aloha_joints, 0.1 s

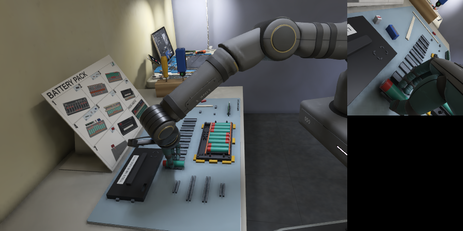R joints -2 70 13 52 134 -81 -48, 575 -26 30, 0 0 -100, -28 -96 0, 22, tips 12 22 105, 17 57 105, 3 56 105. Torso joints 534. Base. Camera 554 582 481, 0 -89 -45, -99 6 -12
[-0.035, 1.230, 0.234, 0.910, 2.334, -1.417, -0.844, 0.28, 0.012, 0.022, 0.105, 0.017, 0.057, 0.105, 0.003, 0.056, 0.105, 0.534, 0.000, 0.000, 0.000]

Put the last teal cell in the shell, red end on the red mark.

[-0.035, 1.238, 0.233, 0.911, 2.332, -1.408, -0.840, 0.15, 0.012, 0.028, 0.104, 0.017, 0.053, 0.105, 0.003, 0.052, 0.105, 0.534, 0.000, 0.000, 0.000]
